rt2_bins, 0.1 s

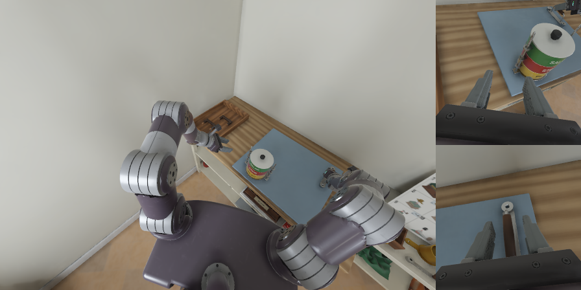R 539 -540 870, 69 -39 -61, -50 -87 0, 48. L 486 85 993, 39 -69 -61, -87 -50 1, 52. Base. Camera 14 17 1654, 57 15 -81, 26 -97 0

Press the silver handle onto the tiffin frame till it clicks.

0 129 128 121 128 128 127 124 128 128 128 128 128 128 113 128 128 128
